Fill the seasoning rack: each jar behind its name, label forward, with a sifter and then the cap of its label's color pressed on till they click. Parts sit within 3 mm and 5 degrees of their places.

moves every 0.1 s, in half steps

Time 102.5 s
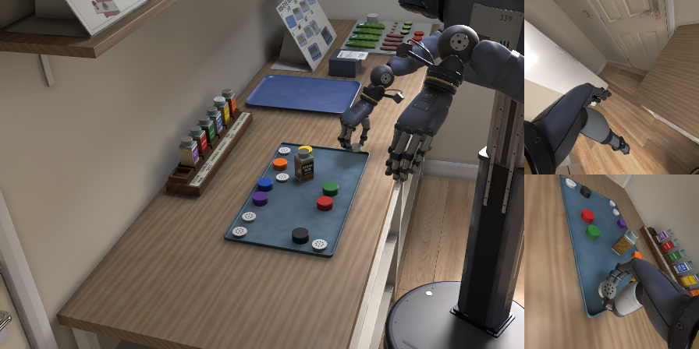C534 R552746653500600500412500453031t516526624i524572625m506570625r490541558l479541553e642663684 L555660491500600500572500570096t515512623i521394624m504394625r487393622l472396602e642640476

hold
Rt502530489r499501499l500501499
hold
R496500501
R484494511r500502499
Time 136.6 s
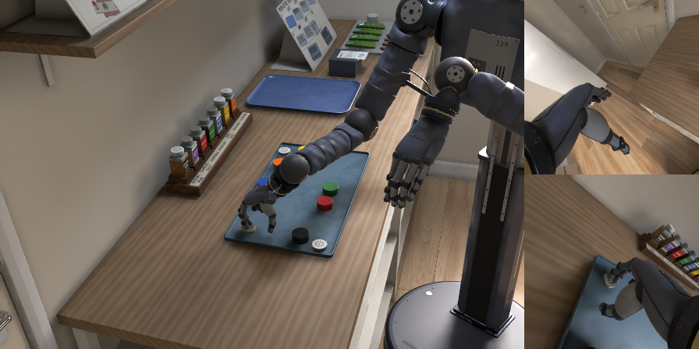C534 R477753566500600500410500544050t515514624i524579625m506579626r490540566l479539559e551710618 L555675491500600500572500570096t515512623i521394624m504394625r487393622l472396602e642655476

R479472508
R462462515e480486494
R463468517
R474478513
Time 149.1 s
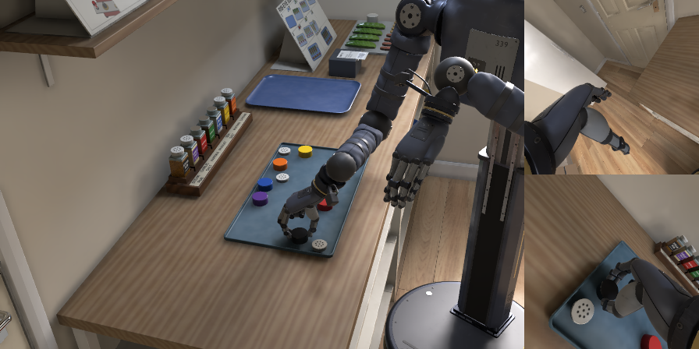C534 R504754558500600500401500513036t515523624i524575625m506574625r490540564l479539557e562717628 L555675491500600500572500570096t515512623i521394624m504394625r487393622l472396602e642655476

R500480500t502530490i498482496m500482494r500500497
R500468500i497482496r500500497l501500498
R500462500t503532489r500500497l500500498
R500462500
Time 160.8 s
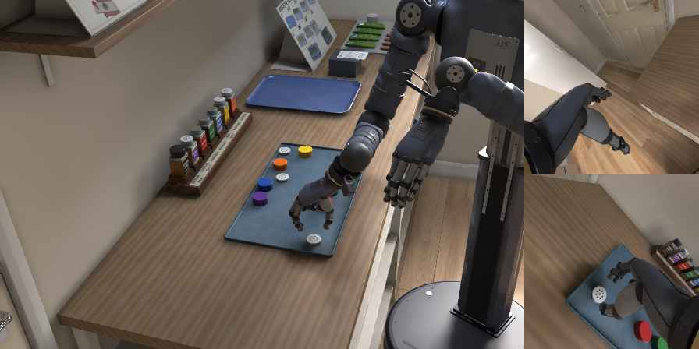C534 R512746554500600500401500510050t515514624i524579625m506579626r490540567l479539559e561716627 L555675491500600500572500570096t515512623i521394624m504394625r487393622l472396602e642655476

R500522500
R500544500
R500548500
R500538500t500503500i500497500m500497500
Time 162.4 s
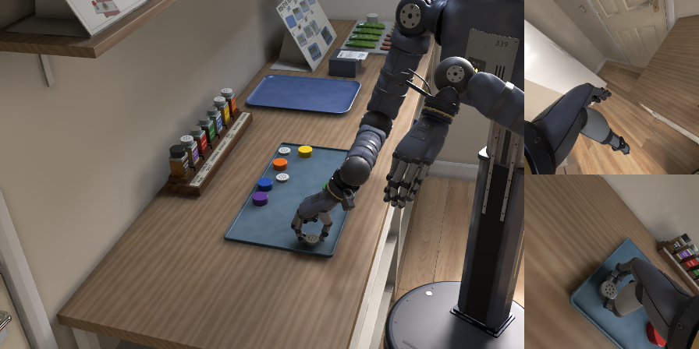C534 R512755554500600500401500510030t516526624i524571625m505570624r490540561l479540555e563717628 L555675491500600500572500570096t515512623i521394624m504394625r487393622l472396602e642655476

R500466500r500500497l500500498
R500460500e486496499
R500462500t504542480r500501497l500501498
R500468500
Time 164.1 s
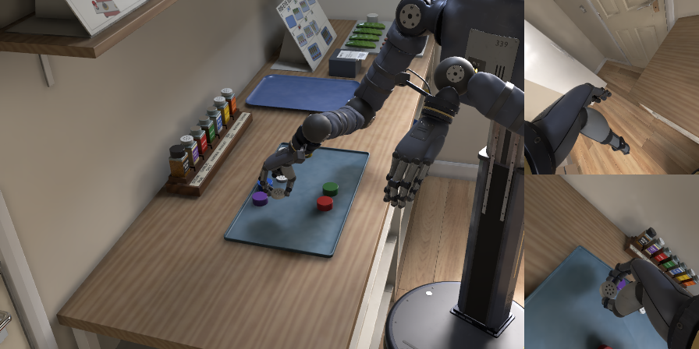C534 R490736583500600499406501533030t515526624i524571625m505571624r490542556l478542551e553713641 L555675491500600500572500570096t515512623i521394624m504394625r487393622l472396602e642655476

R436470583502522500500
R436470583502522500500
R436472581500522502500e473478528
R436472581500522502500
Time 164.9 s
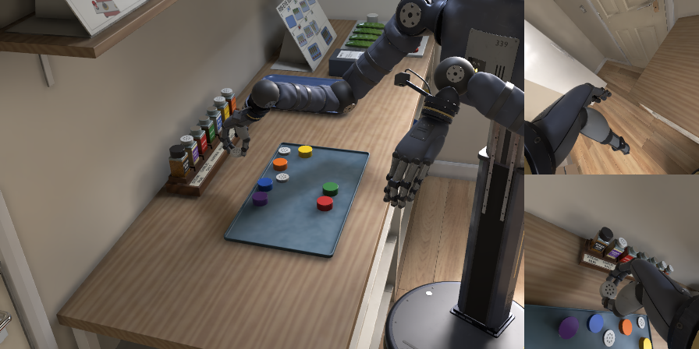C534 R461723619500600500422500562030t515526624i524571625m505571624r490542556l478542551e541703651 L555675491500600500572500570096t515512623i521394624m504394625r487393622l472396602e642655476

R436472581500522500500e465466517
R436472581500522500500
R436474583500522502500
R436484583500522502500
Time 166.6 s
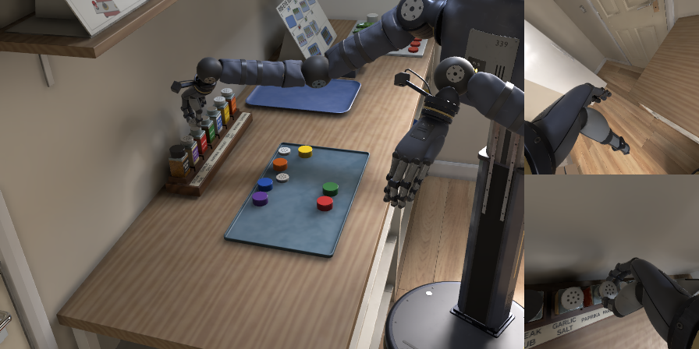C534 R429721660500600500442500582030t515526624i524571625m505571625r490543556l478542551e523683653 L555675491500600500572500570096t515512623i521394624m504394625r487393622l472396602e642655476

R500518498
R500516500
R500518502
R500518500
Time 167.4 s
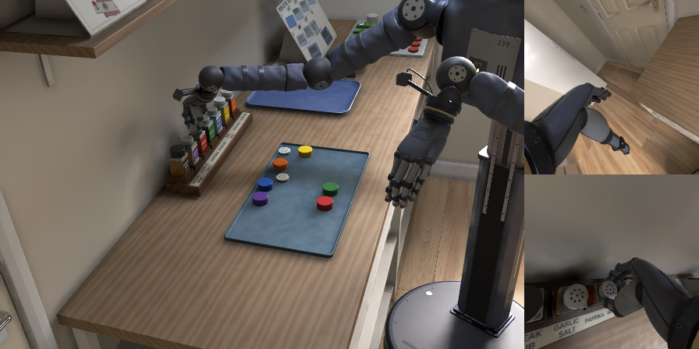C534 R429727660499600500442499582030t515526624i524571625m505570625r490543556l478542551e524685652 L556674491500600500572500570096t515512623i521394624m504394625r487393622l472396602e642655476

hold
Rt505542480i497478494
hold
hold
R500514500t502523493i498489498m501489497
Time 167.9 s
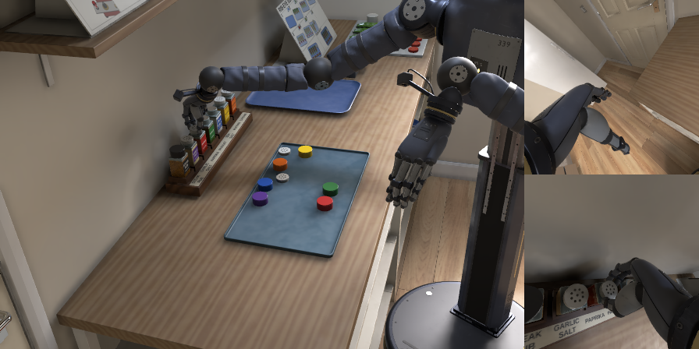C534 R429727660498600500442499582030t515526624i524571625m505570624r490543556l478542551e524685652 L556675491500600500572500570096t515512623i521394624m504394625r487393622l472396602e642655476

R500502500t500499500i500499500m500499500
R498500500t500498500i500501500m500501500
R500500500t500497500i500502500m499502500
Rt500498500i500504500m500504500
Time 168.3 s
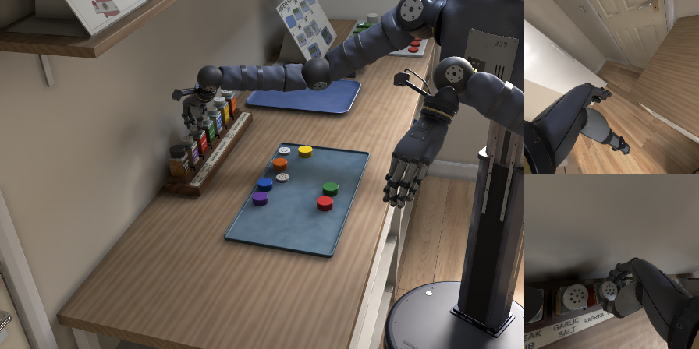C534 R429727660500600500442500582036t515522624i524573625m505573625r490543556l478542551e524685652 L555675491500600500572500570096t515512623i521394624m504394625r487393622l472396602e642655476

R502494498t500491500i500508500m500508500r500499502l500499501
R500482500i500508500m501508500r500496503l501498505
R504468499t500494500i500504500m501504500r500499505l500499504
R524464489500498500500i500499500m501500500r500499504l501498504e515510526
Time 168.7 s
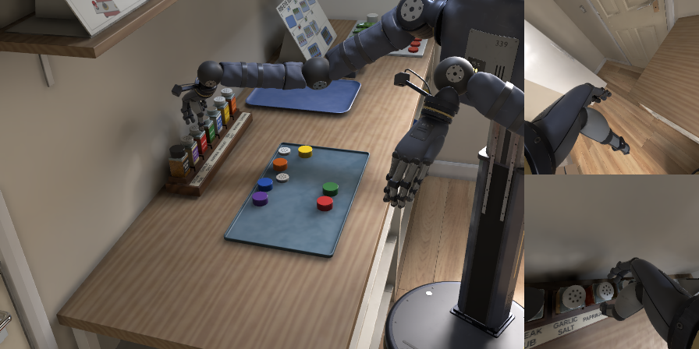C534 R430722659500600500442500582051t515514624i524581625m506580625r490541560l478540555e524684652 L555675491500600500572500570096t515512623i521394624m504394625r487393622l472396602e642655476

R551468478500496500500i500498500r500502505l500499504
R573478468500492500500r500501504l501499504
R586488461500492500500l500501503
R590504459500492498500r500500502l501500502
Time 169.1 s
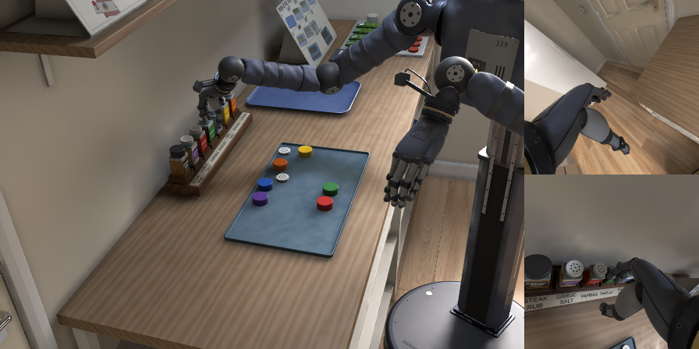C534 R446718652499600500438499578050t515514624i524579625m506579625r490542564l478539559e533692660 L555675491500600500572500570096t515512623i521394624m504394625r487393622l472396602e642655476

R586520459500492498500r500499501l500500501
R582536462500492498500
R580546462500492498500r500499501
R580550462500492498500
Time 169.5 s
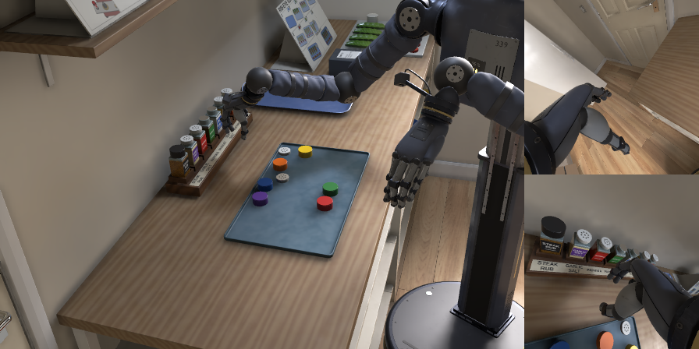C534 R464726644499600500433499574050t515514624i524579625m506579625r490541565l478539560e546702663 L555675491500600500572500570096t515512623i521394624m504394625r487393622l472396602e642655476

R579550465500490498500e563532512
R579550465500490498500e564526514
R577552465500492498500e563524509
R573550466500494498500e560524503
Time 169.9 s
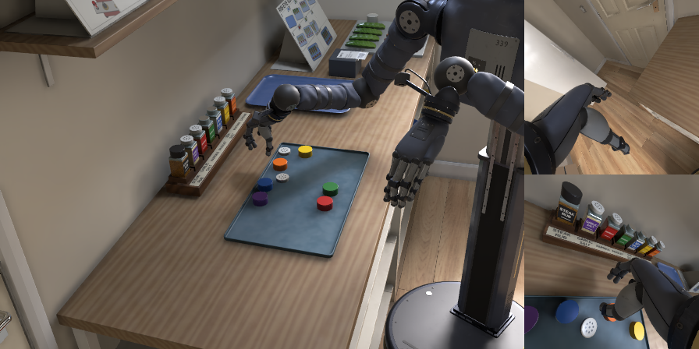C534 R481737636500600500428500570050t515514624i524579625m506579625r490540566l478539560e560709666 L555675491500600500572500570096t515512623i521394624m504394625r487393622l472396602e642655476

R567544467500496500500e553520502
R558536473
R547530479
R532522486
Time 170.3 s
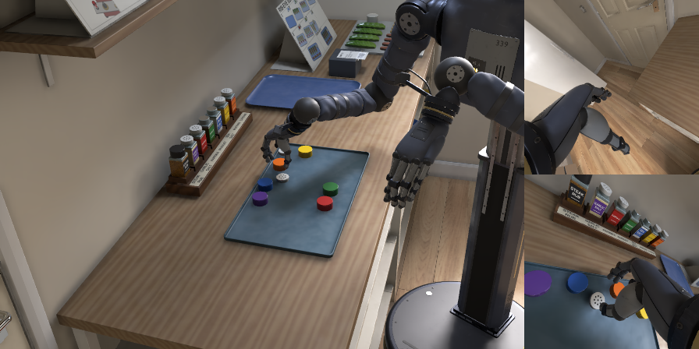C534 R492745631499600500428499569050t515514624i524579625m506579625r490540566l478539560e570712666 L555675491500600500572500570096t515512623i521394624m504394625r487393622l472396602e642655476

R521514490
R509506496
hold
hold
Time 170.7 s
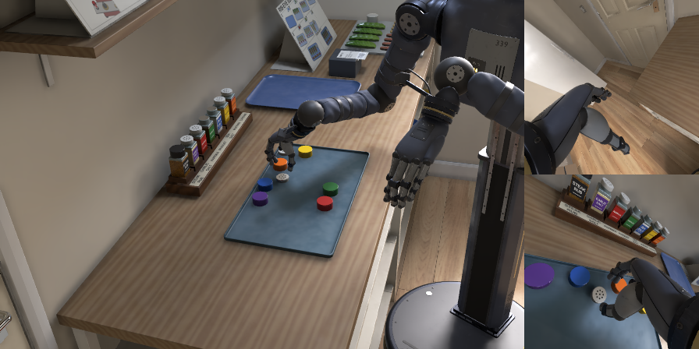C534 R494746630500600500428500569050t515514624i524579625m506579625r490540566l478539560e572713665 L555675491500600500572500570096t515512623i521394624m504394625r487393622l472396602e642655476

R500522500
R500544500
R502548500
R500538500t500503500i500497500m500497500
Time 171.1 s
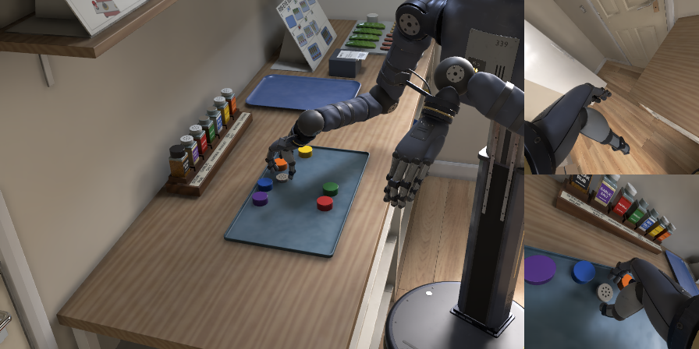C534 R494753630500600500428500569050t515514624i524579625m506579625r490540566l478539560e574714665 L555675491500600500572500570096t515512623i521394624m504394625r487393622l472396602e642655476

R500524500t501511499i499495499m500495499r500500499l501500499
R500514500t500503500i500498500m500498500r500499500l501500500
Rt501512498i499494499m500494499r500500499l500500499
Rt500496501i500501501m500501501r500500501l500500501
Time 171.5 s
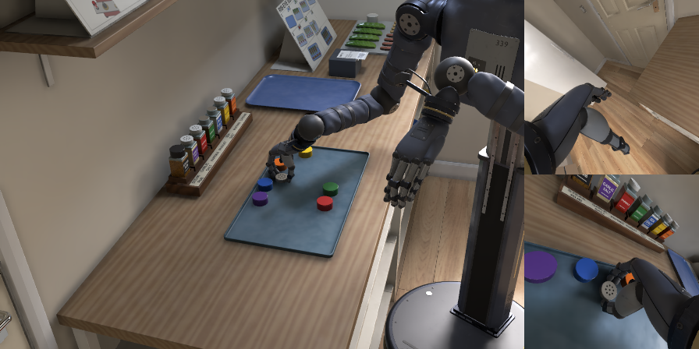C534 R494757630500600500428500569036t515523623i524574625m506574624r490540565l479539559e575714664 L555675491500600500572500570096t515512623i521394624m504394625r487393622l472396602e642655476

Rt500500501i500497501m500497501
Rt500504500i500498500m500498500
Rt502525493i499488497m500488496r500500498l500501498
Rt504541483i498479493m500480492r500500497l501500497
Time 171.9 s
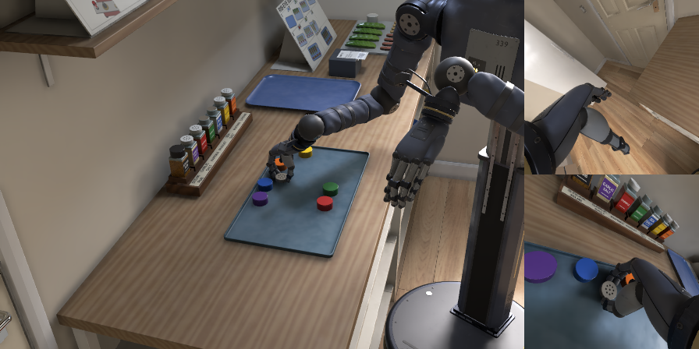C534 R494757630500600500428500569032t515525623i524572625m506572624r490540565l479539559e575714664 L555675491500600500572500570096t515512623i521394624m504394625r487393622l472396602e642655476

R500500500t505543480i498476492m500478491l501500497
R500490500t505541481r500500497l501501497
R500478500r500500497l501500497e491496508
R500466500t505541481i496477493l500500498
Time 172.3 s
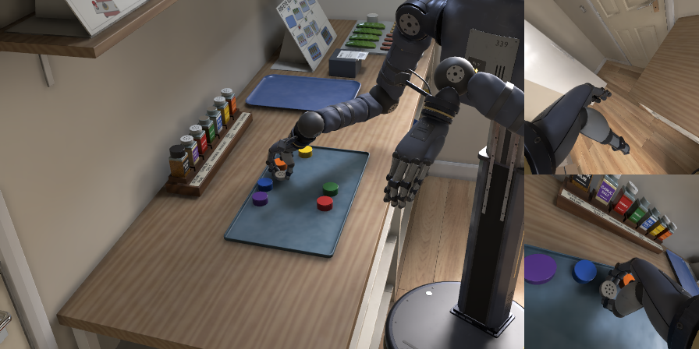C534 R494754630500600500428500569030t516526623i526571625m507571624r490540561l479540555e574714665 L555675491500600500572500570096t515512623i521394624m504394625r487393622l472396602e642655476

R500460500m498478492r500500497l500500498
R500462500
R500468500t505542480r500501497l500501498
R500482500
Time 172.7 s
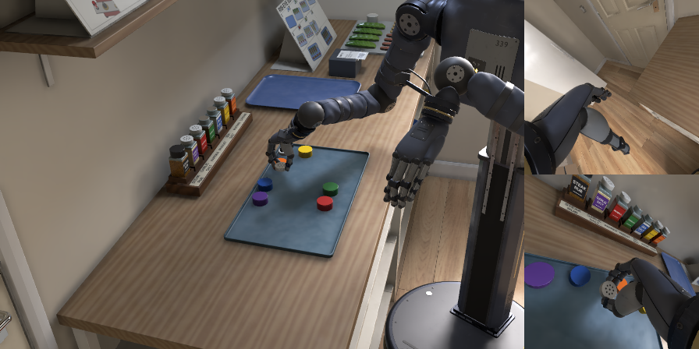C534 R494746630500600500428499569030t516526624i525571625m505570625r490541558l479540553e573713665 L555675491500600500572500570096t515512623i521394624m504394625r487393622l472396602e642655476

R500494500
Rr500501498l500501498
hold
R498498500
R487490508r499501499
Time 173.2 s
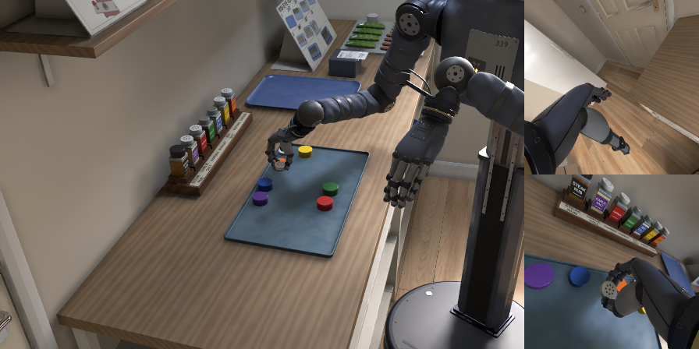C534 R494746630500600500428500569030t516526624i525571625m505570625r490542556l478541551e572713665 L555675491500600500572500570096t515512623i521394624m504394625r487393622l472396602e642655476

R473480521
R458470534500502500500
R445462543500506498500e458482512
R434454551500510500500e447476510
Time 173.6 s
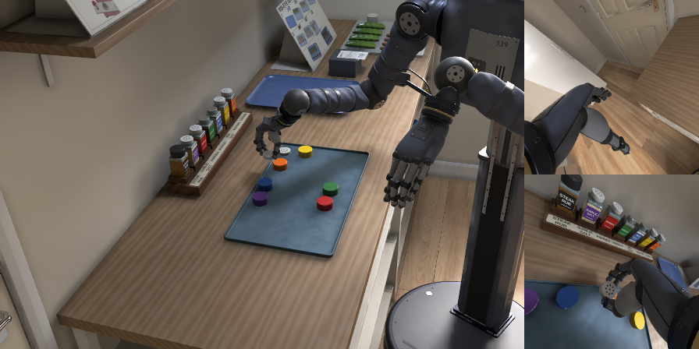C534 R484738638500600500430500571030t516526624i525571625m505570625r490542556l478541551e566711667 L555675491500600500572500570096t515512623i521394624m504394625r487393622l472396602e642655476

R427448557500510500500e445474508
R424446559500510500500e442470505
R424446561500510500500e440466505
R422446562500510502500e440462503
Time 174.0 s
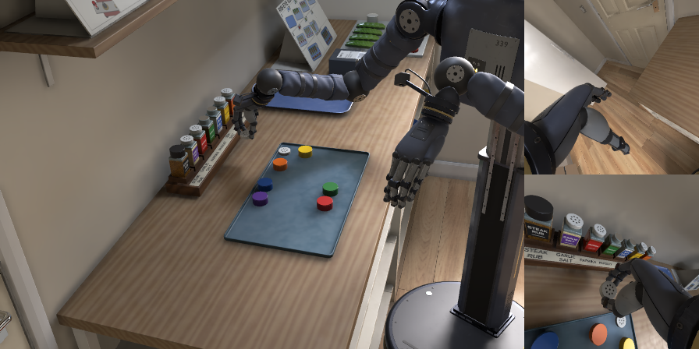C534 R467727651501600500435501576030t516526624i525571625m505570625r490542556l478541551e553704668 L555675491500600500572500570096t515512623i521394624m504394625r487393622l472396602e642655476

R422448562500510502500e439460501
R420456562500512500500e439456499
R418466562500512500500
R420482562500508502500
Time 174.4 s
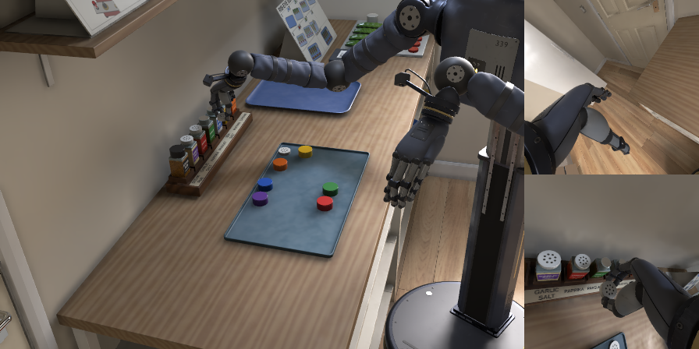C534 R449718665501600499442501581030t516526624i525571625m505570625r490542556l478541551e539694668 L555675491500600500572500570096t515512623i521394624m504394625r487393622l472396602e642655476

R424498559500506502500
R436508551
R451510540
R466510527
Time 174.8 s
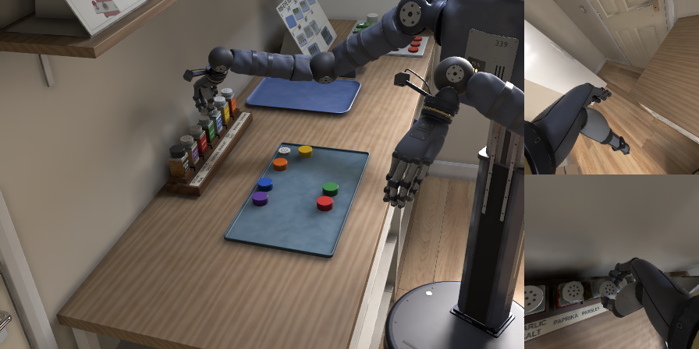C534 R436720675501600499444501583030t516526624i525571625m505570625r490542556l478541551e530686665 L555675491500600500572500570096t515512623i521394624m504394625r487393622l472396602e642655476

R480510514t503542480r500501500
R491506506
hold
hold
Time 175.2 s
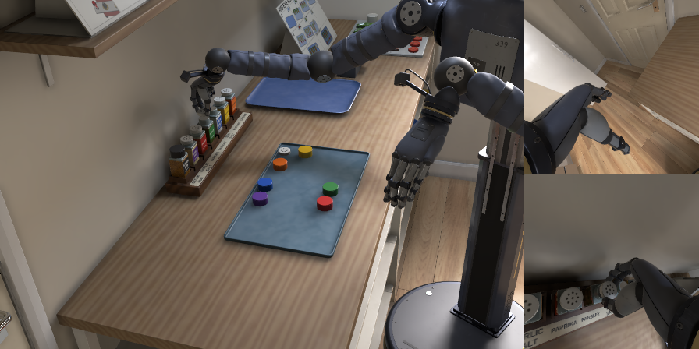C534 R435721677500600499444501583030t514526624i525571625m505571625r490543556l478541551e529684664 L555675491500600500572500570096t515512623i521394624m504394625r487393622l472396602e642655476

hold
R500508498
R498516498
R498518500
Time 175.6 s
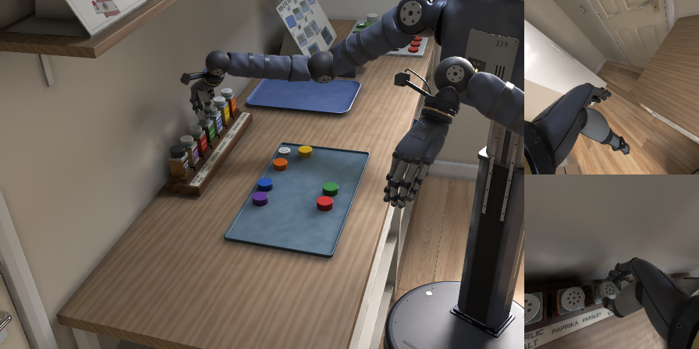C534 R434723676500600500444501583030t514526624i525571625m505571625r490543556l478541551e529685664 L555675491500600500572500570096t515512623i521394624m504394625r487393622l472396602e642655476

R500516500
R500516500
R500518500
R502522500
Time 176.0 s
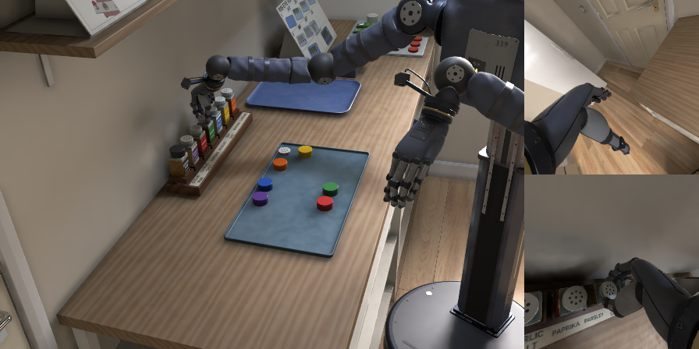C534 R434727677500600500443500582030t514526624i525570625m505571625r490543556l478541551e529686663 L555675491500600500572500570096t515512623i521394624m504394625r487393622l472396602e642655476

R502524498
R502528498500500500500
R500532500t506542480i496477493m501478491
R500534500
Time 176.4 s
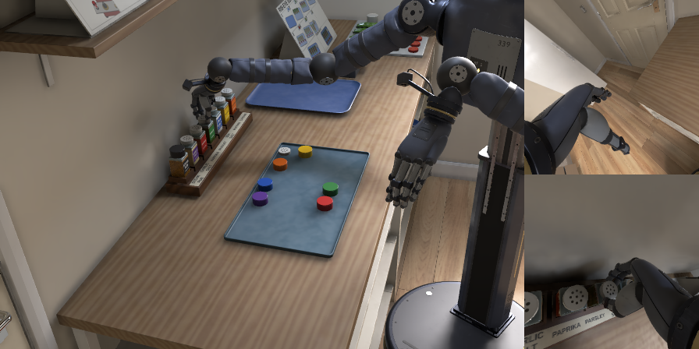C534 R434727677498600500443499582030t514526623i524570625m506571625r490543556l478541551e529686663 L556675491500600500572500570096t515512623i521394624m504394625r487393622l472396602e642655476

Ri497478493m500479491
hold
hold
R500514500t503523493i497489498m500489497
R500500500t500499500i499500500m501500500
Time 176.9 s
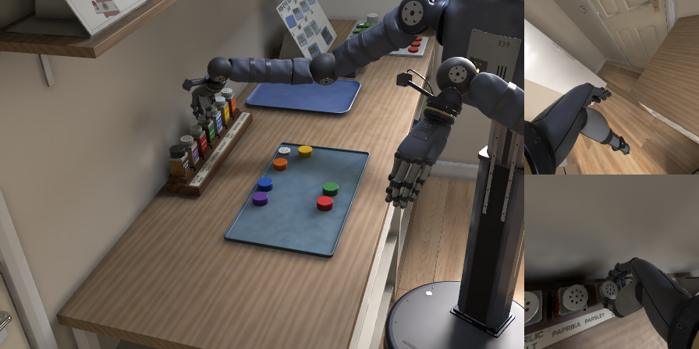C534 R434727676499600500443499582031t515526624i525571625m505571624r490543556l478541551e529686663 L556675491500600500572500570096t515512623i521394624m504394625r487393622l472396602e642655476

R498500500t500498500i499501500m501501500
R500500500t500498500i500502500m501502500
Rt500498500i500504500m500503500
R502494500t500491500i500509500m500508501r500499502l500499501
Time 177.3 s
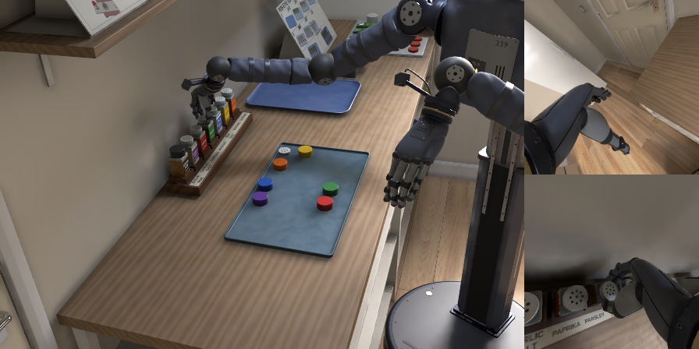C534 R434727676500600500443500582038t514522624i525574625m506574625r490543556l478541551e529686663 L555675491500600500572500570096t515512623i521394624m504394625r487393622l472396602e642655476

R502480500t501491500i499509500m500509500r500497503l501497503
R505466503500502500500t501494500i499504500m500505500r500499505l501498505
R525464516500512500500i499499500m500499500r500499503
R548470530500522500500i500498500m500498500r500500502e522506532
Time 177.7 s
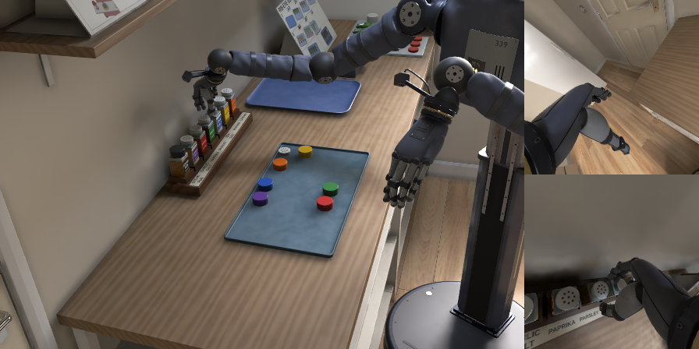C534 R438721679500600500449500586051t515514624i524580625m506580625r490541561l479539555e530686665 L555675491500600500572500570096t515512623i521394624m504394625r487393622l472396602e642655476

R570476538500530500500r500500502l500501503
R583480541500534498500r500500502
R592490535500536498500r500500502l500500503
R596500525500536498500r500500502
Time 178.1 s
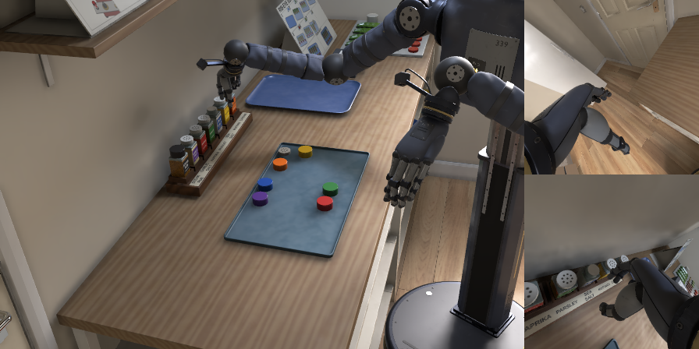C534 R453717686499600500468500595050t515514624i524579625m506579625r490541563l478540558e539691672 L555675491500600500572500570096t515512623i521394624m504394625r487393622l472396602e642655476

R596518510500538498500r500500502
R591534499502538498500r500500502
R583548486502536498500
R577554477500536498500e543558449
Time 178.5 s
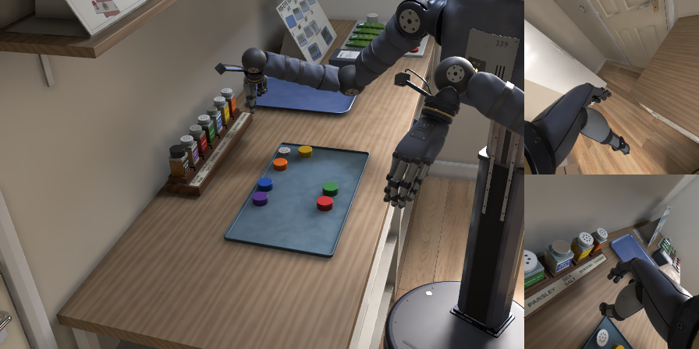C534 R475725685499600500498500600050t515514624i524579625m506579625r490541565l478539559e550701672 L555675491500600500572500570096t515512623i521394624m504394625r487393622l472396602e642655476

R573556468500536498500r500499501e537572395
R569558458500536498500e535568371
R564560451502532498500e536550391
R556558453502524500500e539536407
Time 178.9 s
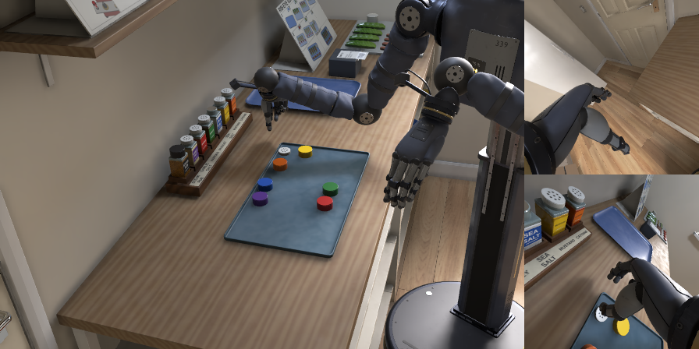C534 R489737677499600500523500597050t515514624i524579625m506579625r490540566l478539559e559714649 L555675491500600500572500570096t515512623i521394624m504394625r487393622l472396602e642655476

R547550459500514500500e539526413
R536542465e534518432
R526530475502500498500e527512462
R515520483e519506484
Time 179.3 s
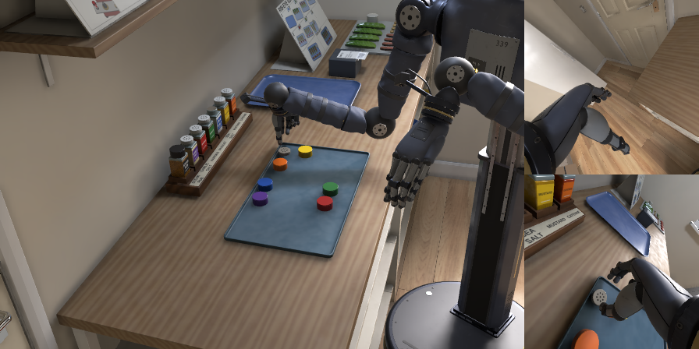C534 R496745670500600500526500597050t515514624i524579625m506579625r490540566l478539559e567718635 L555675491500600500572500570096t515512623i521394624m504394625r487393622l472396602e642655476

R506510491
hold
hold
R502522498
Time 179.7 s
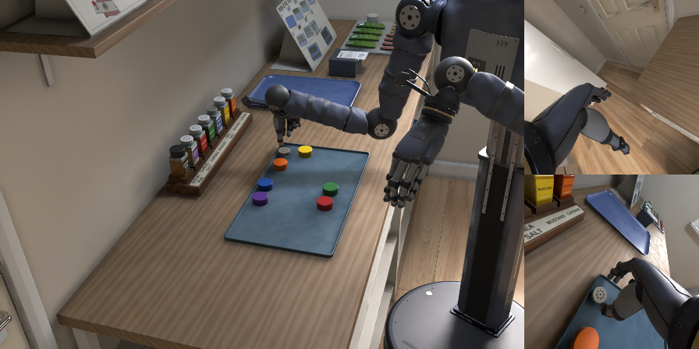C534 R497746669500600500526500597050t515514624i524579625m506579625r490540566l478539559e568719635 L555675491500600500572500570096t515512623i521394624m504394625r487393622l472396602e642655476

R501544496
R502548498
R500538500t500503500i500497500m500497500
R500524500t501511500i499495500m500496500r500500499
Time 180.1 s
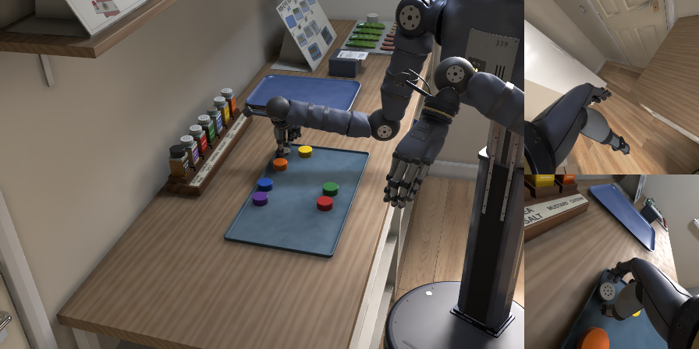C534 R497756669500600500526500597047t515516624i524578625m506578625r490540566l478539559e570719633 L555675491500600500572500570096t515512623i521394624m504394625r487393622l472396602e642655476

R500514500t500503500i500498500m500498500r500501500
Rt501512498i499494499m500494499r500500499
Rt499496500i500501500m500500501r500500501
R500502500t499500501i500497501m500497501
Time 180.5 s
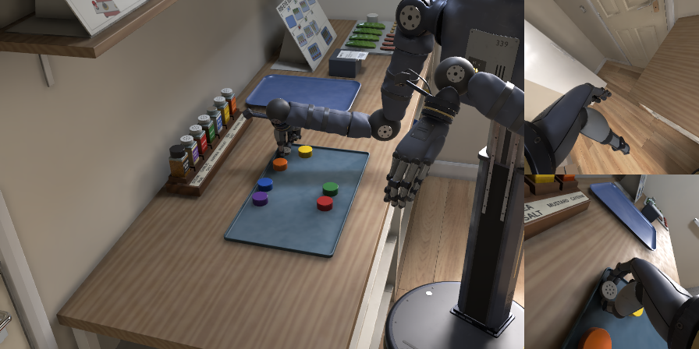C534 R497757669500600500526500597037t515522623i523574625m506574625r490540566l478539559e570719633 L555675491500600500572500570096t515512623i521394624m504394625r487393622l472396602e642655476

Rt500504500i500498500m500498500
Rt502525494i499489498m500489497r500500498l501500498
Rt504541484i498479494m500481493r500500497
R500500500t505542481i498477493m500478491l501500497
